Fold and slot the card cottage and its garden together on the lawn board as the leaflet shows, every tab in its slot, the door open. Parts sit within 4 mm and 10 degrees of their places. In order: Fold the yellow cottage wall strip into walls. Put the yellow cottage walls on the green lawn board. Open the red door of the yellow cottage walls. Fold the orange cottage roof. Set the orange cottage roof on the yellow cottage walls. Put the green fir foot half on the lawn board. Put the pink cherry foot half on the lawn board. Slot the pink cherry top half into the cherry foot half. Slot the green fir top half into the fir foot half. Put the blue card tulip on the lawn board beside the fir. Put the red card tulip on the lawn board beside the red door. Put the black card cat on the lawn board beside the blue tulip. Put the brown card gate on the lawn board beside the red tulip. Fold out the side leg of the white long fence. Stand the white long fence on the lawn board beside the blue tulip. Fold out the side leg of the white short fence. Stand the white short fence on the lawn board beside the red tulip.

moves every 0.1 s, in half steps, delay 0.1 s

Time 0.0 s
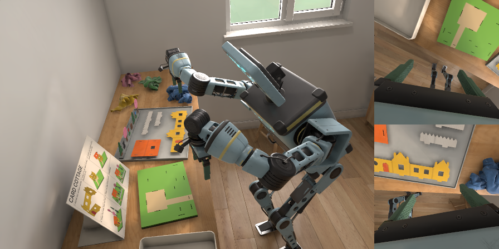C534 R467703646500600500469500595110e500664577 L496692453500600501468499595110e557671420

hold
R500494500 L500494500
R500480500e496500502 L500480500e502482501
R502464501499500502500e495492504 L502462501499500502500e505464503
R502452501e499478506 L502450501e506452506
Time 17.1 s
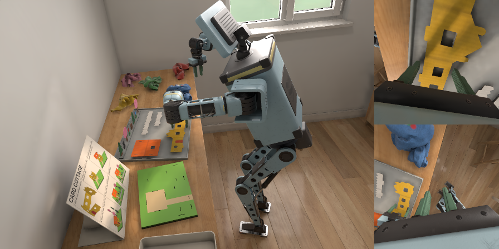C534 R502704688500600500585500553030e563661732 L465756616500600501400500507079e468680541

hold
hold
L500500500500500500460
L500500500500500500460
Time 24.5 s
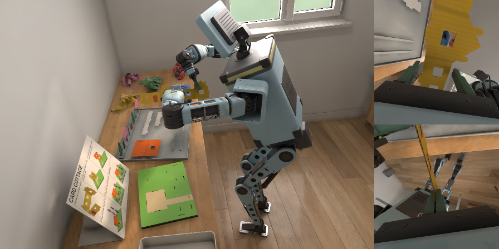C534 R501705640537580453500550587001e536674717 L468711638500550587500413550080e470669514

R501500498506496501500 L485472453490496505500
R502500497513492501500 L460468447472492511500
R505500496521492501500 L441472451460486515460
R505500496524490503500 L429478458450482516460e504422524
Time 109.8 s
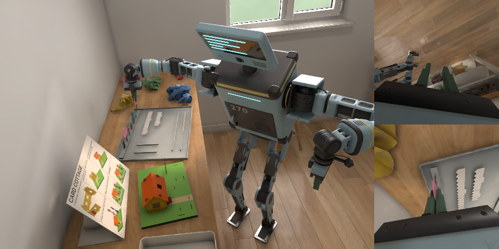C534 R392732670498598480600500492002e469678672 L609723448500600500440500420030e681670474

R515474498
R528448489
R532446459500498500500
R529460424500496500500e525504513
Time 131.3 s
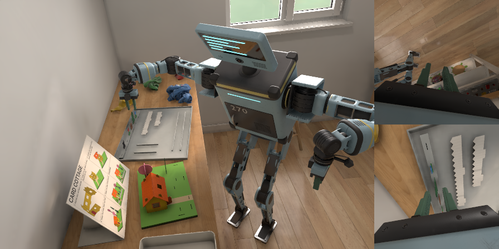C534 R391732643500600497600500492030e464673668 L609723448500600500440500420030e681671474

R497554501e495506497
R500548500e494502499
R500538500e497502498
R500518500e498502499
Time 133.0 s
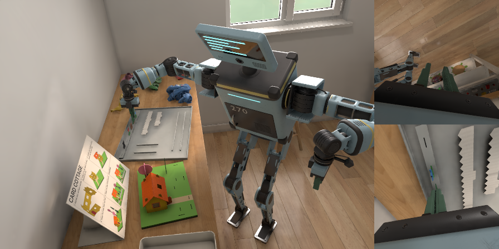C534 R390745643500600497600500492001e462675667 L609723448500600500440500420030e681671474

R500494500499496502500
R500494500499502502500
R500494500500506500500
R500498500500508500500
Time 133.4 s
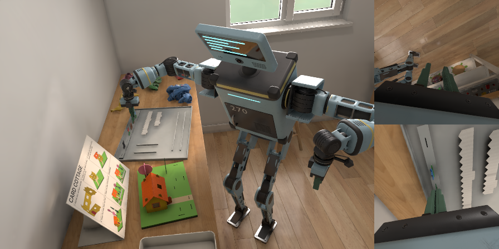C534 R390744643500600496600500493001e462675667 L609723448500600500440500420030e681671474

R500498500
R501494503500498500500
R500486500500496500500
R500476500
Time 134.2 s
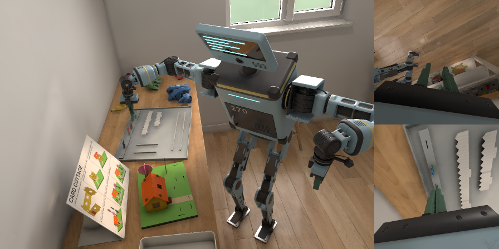C534 R390739643500600496600500492001e463674667 L609723448500600500440500420030e681671474

hold
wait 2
R514474497
R530448490500498500500e525502520
R539446463500486500500e523504516
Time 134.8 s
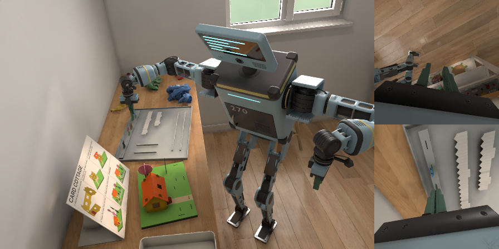C534 R391737643500600496600500492001e464674668 L609723448500600500440500420030e681671474

R543460430500472500500e507504507
R545474408501462498500
R544482395501456498500
R544486391501454498500
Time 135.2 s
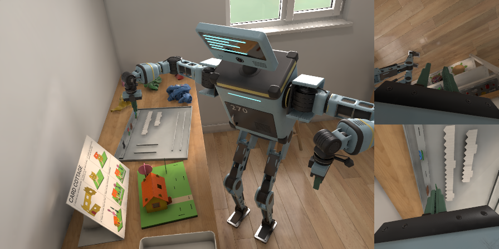C534 R401727627500600497599500515001e465674669 L609723448500600500440500420030e681670474

R542484390500454500500e467496473
R543484393498454499500e463500468
R543484393498456499500
R544484391498456499500
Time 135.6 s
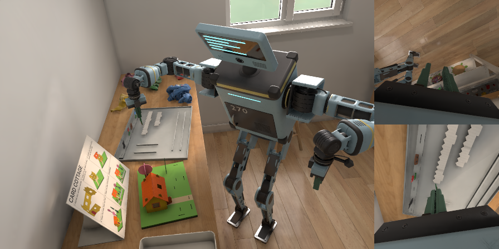C534 R411724603501600497588500548001e457673662 L609723448500600500440500420030e681671474

R544486391500454500500
R542484390500454500500
R543484393500456500500
R543484393498456499500
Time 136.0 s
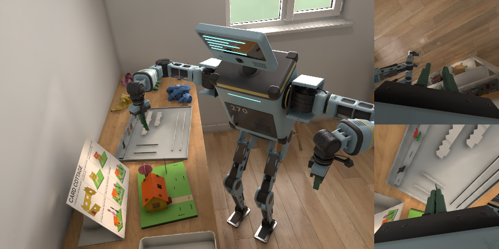C534 R419721581502600498569500572001e449670653 L609723448500600500440500420030e681671474

R543486393498454499500
R544486391500454500500e456480407
R544484391500456500500
R541482392500456500500
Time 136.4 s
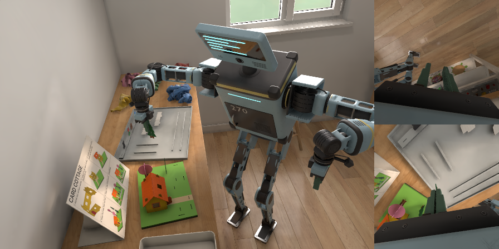C534 R430717555503600499536500593001e437666628 L609723448500600500440500420030e681671474

R543486393500454500500
R543486393498454499500
R542486394498456499500e495480391
R538490404500460500500
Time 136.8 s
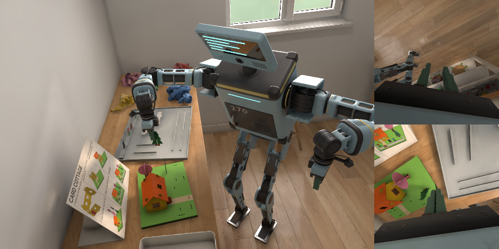C534 R438714534503600500507500600001e434664610 L609723448500600500440500420030e681671474

R532498421500468500500
R518516455500482500500
R505528484497494501500
R498522499
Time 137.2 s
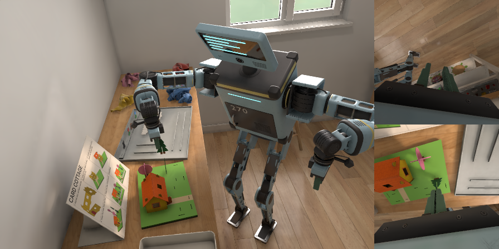C534 R445714517503600501483499599001e435662592 L609723448500600500440500420030e681671474

R499506502500500500500
hold
R500500500
hold
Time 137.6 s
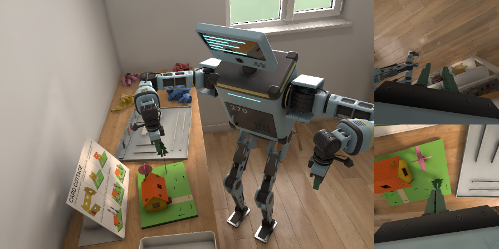C534 R445717517503600501483500598001e434663592 L609723448500600500440500420030e681671474

hold
hold
hold
R500508500
R500516500499500497500
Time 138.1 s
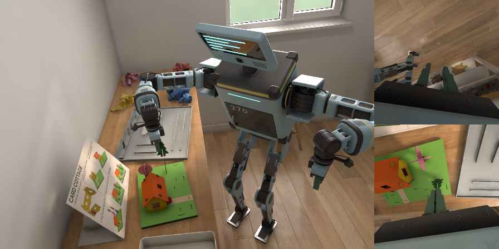C534 R445717517503600501483500598001e434663592 L609723448500600500440500420030e681671474

R501524503
R499528502
R500532500
R501532498
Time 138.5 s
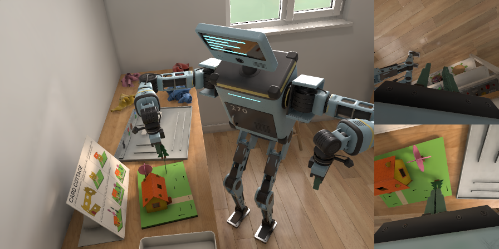C534 R445721517504600501483500598001e434666593 L609723448500600500440500420030e681671474

R501530498
R500532500
R500530500
R500528500
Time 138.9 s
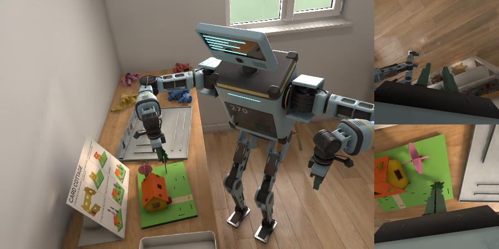C534 R445729517504600501483500598001e434669593 L609723448500600500440500420030e681671474

R500522500
R500516500
hold
hold
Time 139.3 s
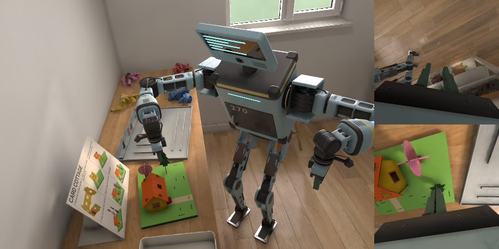C534 R445734517504600501483500598001e434671592 L609723448500600500440500420030e681671474

hold
R499508502
R497518501
R497526501
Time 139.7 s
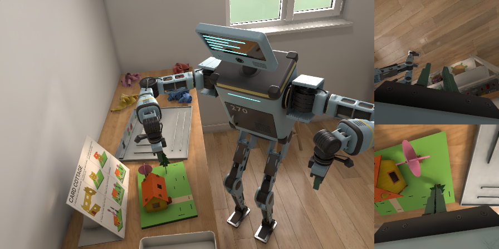C534 R445734517504600501483500598001e434671592 L609723448500600500440500420030e681671474

R498528499500498500500
R500530500e500502496
R502530501e500504496
R500522500
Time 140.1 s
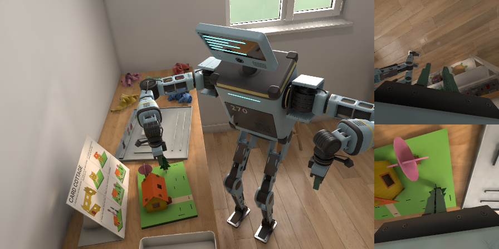C534 R444741517504600501482500598001e434673592 L609723448500600500440500420030e681671474

R500516500
hold
hold
hold
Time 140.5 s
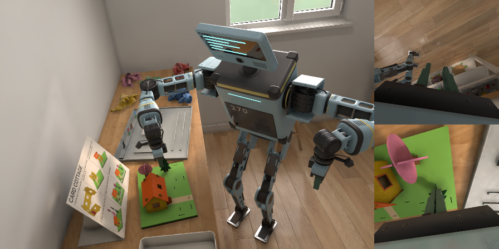C534 R444743517504600501482500598001e434674592 L609723448500600500440500420030e681671474

R499512502502500501514
R499512502502500501513
R500508500
hold
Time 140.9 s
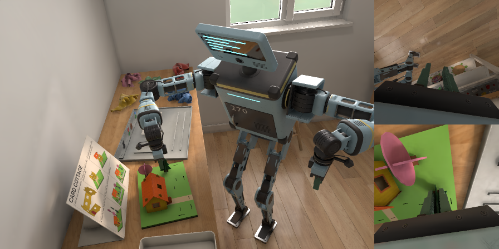C534 R444744517504600502482499598014e434675591 L609723448500600500440500420030e681671474

R501492498
R500468500
R499440502500502500516
R497420512500506500500
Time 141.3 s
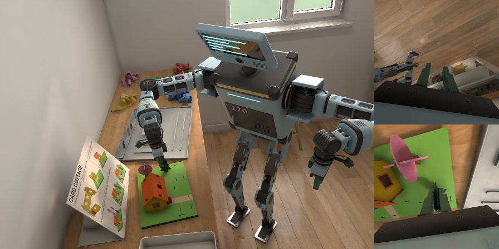C534 R444740517504600501482499598014e434673591 L609723448500600500440500420030e681671474

R492414528500510500500
R485428559500522500500
R475448586502534501500
R470468601502538501500
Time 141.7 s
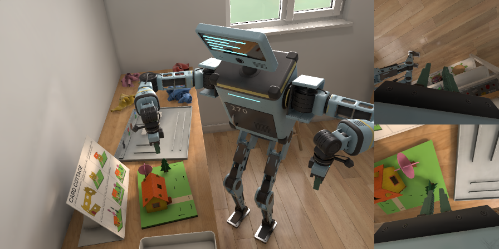C534 R441722529504600501499500600023e433667605 L609723448500600500440500420030e681671474

R470480606500540500500
R470496609500542500500
R469508608500542500500
R468516609500542500500
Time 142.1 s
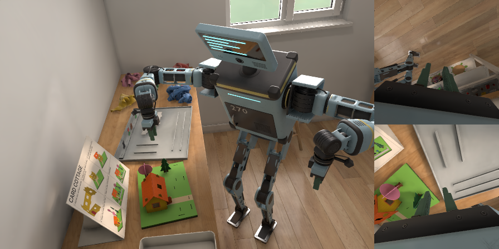C534 R434720553503600499529500596030e437668630 L609723448500600500440500420030e681671474

R469518610500542500500
R469518610503542499500
R468516609503542499500
R468516609500542500500
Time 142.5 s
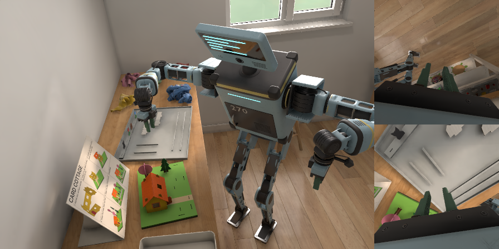C534 R427724577503600499558500581030e448670651 L609723448500600500440500420030e681671474

R470518609500542500500e560512577
R470518609500542500500e561516568
R468516609500542500500e560514559
R468516609500542500500e558510550
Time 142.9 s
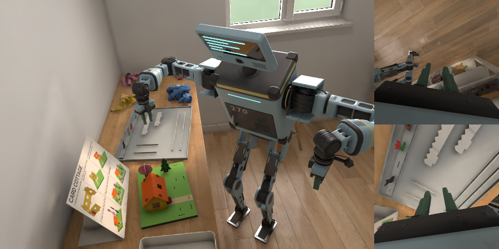C534 R421728601502600497581500558030e462673667 L609723448500600500440500420030e681671474

R469518610502542501500
R469518610502542501500
R468516609500542500500
R468516609500542500500e539506524
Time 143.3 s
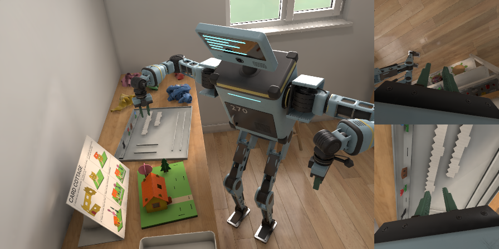C534 R415731622501600496594500533030e471674674 L609723448500600500440500420030e681671474

R469516608502542501500e533510518
R470516601502540501500e525506513
R475514590500534500500e518504509
R479508567499526502500e507500504
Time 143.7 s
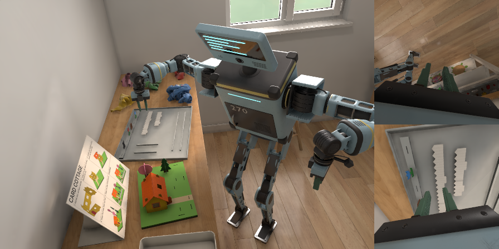C534 R408735648500600496600500500030e479675678 L609723448500600500440500420030e681670474

R487508544502516501500e502502501
R494504522502508501500
hold
hold
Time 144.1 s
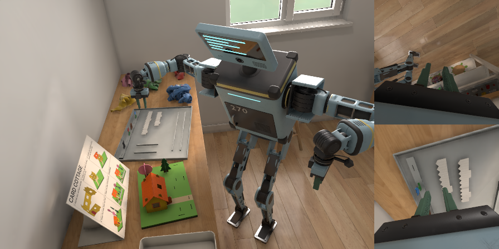C534 R406736654499600496600500492030e479676678 L609723448500600500440500420030e681671474

hold
hold
R469502500
R441508504
R432516503
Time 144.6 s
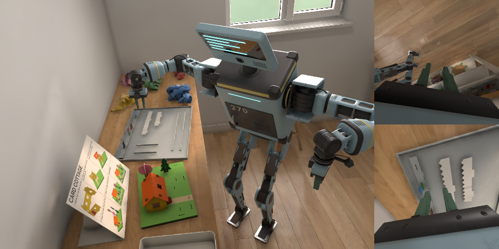C534 R400737654500600496600500492030e474675675 L609723448500600500440500420030e681671474

R439524504
R461538502e462506474
R483548501e480508487
R496548502e490506494
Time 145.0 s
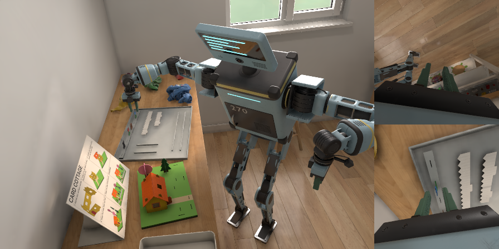C534 R391743655500600496600500492030e466675670 L609723448500600500440500420030e681671474

R499538502e494506491
R500522500
hold
hold
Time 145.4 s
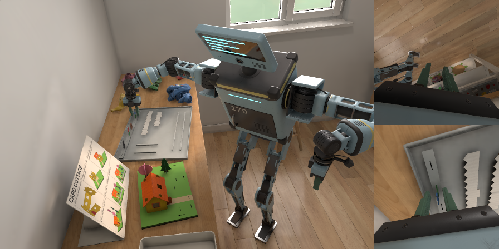C534 R390750655499600496600500492030e464676669 L609723448500600500440500420030e681671474

R502500501500500500470
hold
hold
hold
hold
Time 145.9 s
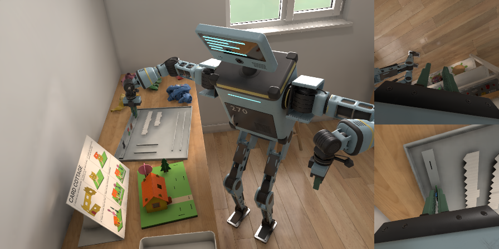C534 R391750655500600496600500492002e464676669 L609723448500600500440500420030e681671474

hold
hold
R498496499
R498492499
R500492500502496501500
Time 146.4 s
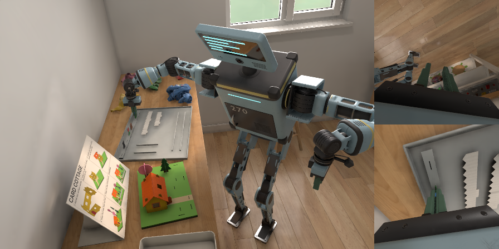C534 R391749655500600496600500492002e464676669 L609723448500600500440500420030e681671474

R500494500
R500496500
R500496500500504500500
R500496500500506500500
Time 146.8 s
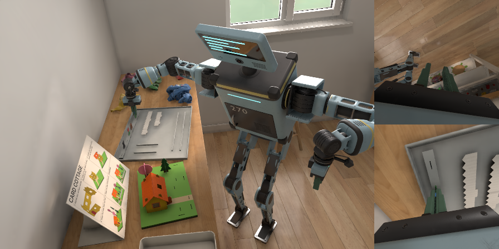C534 R391748655499600497600500492002e465676669 L609723448500600500440500420030e681671474

R500496500500506500500
R500494500500502500500
R500490500500496500500
R500482500
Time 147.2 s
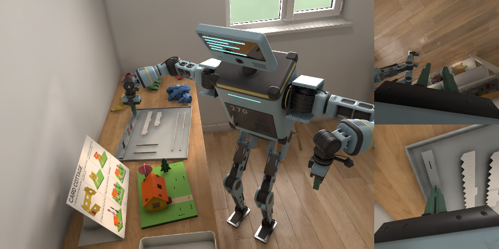C534 R391747655499600497600500491002e465676669 L609723448500600500440500420030e681671474

R500478500
R500484500
hold
hold
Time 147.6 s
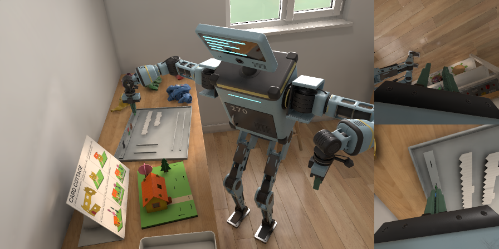C534 R391743655499600497600501492002e465675670 L609723448500600500440500420030e681671474

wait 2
R513474498
R529450492e528502522
R544452466500498500500e533504523
R553468437498496499500e526500519
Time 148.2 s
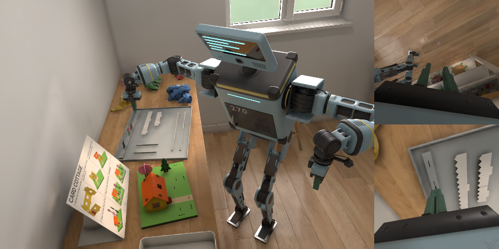C534 R394738654499600497600501492002e469675672 L609723448500600500440500420030e681671474

R557486415e520500513
R557494404498496499500e510498506
R559500400501494498500
R558498399498494499500e492498495
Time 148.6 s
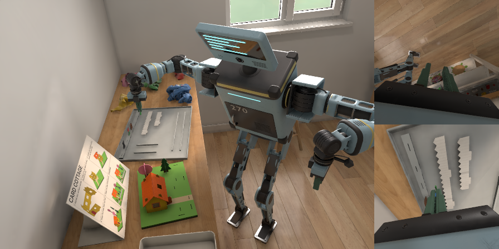C534 R405734637499600497600501495002e473675675 L609723448500600500440500420030e681670474

R559500398498496499500e485502491
R559500398498496499500e478500486
R559500398498494499500e469496478
R558500399498494499500e460496470
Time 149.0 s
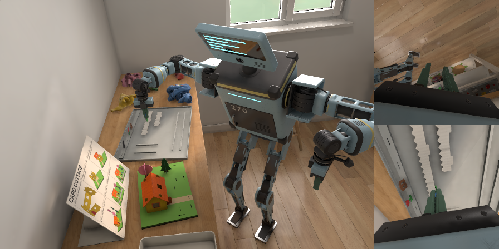C534 R418733615499600497600501499002e470675673 L609723448500600500440500420030e681670474

R558500399e454496464
R558498399498496499500e446492455
R558500399501494498500e440492444
R558498399500494500500
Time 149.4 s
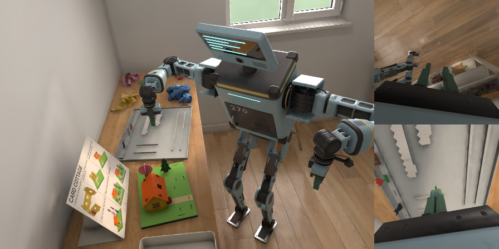C534 R431733593499600497600501502002e460673665 L609723448500600500440500420030e681671474

R558498399498494499500
R558498399498496499500
R558500399500496500500
R558500399500494500500
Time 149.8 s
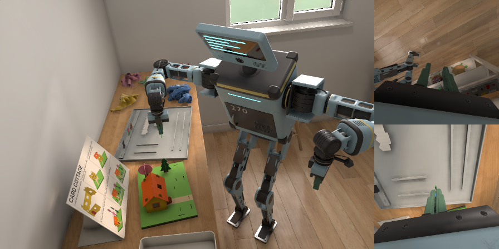C534 R445733568500600497600500506002e443671643 L609723448500600500440500420030e681671474

R558498399498494499500e453484391
R557498401498496499500
R557498401500496500500
R558500399500494500500
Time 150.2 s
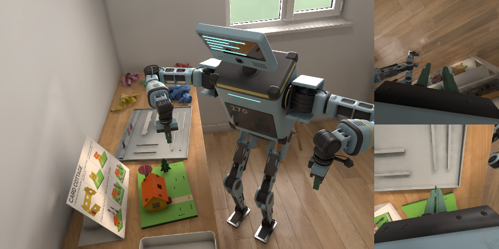C534 R456733548500600497600500510002e436668623 L609723448500600500440500420030e681671474

R544500398498494499500
R529498396498496499500
R508498397498496499500e510494400
R489500397497494501500e516494406
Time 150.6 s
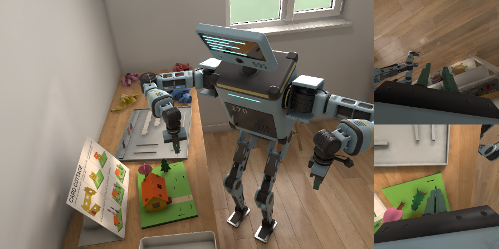C534 R466733523501600497599500514002e434667591 L609723448500600500440500420030e681671474

R478506406499494502500
R475516426
R482530453497498501500
R491548480
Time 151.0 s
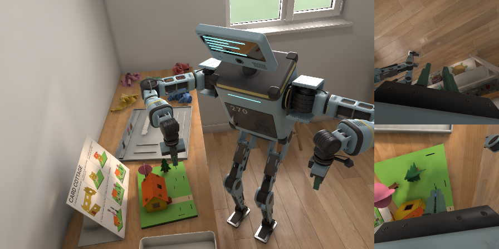C534 R462735504500600497599500517002e438669577 L609723448500600500440500420030e681671474

R494550494
R496540500
R499522502
R502508501
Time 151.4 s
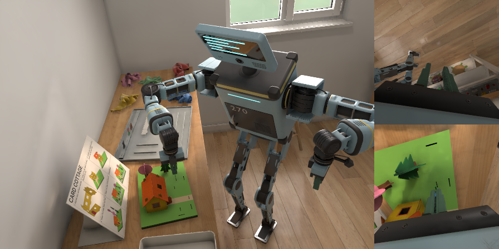C534 R461744503500600496598500517002e438674576 L609723448500600500440500420030e681671474

hold
hold
hold
R499504502
R499506502501500498500
